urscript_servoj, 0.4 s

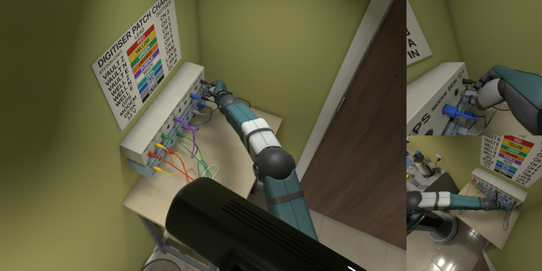R joints -42 57 61 2 62, 654 590 1091, 5 76 -65, 100 -5 2, 0, tips 15 38 124, 16 60 125, 7 45 63. Torso joints 713. Base. Camera -99 179 2004, 49 29 -82, 45 -89 -4
servoj([-0.7371, 0.9989, 1.0646, 0.0382, 1.0864])
rq_move(255)
set_thumb([0.015, 0.038, 0.124])
set_index([0.016, 0.060, 0.125])
set_middle([0.007, 0.045, 0.063])
set_torso([0.713])
set_base([0.000, 0.000, 0.0000])

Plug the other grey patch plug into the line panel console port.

servoj([-0.7384, 1.0095, 1.0505, 0.0391, 1.0876])
rq_move(254)
set_thumb([0.018, 0.065, 0.111])
set_index([0.021, 0.032, 0.112])
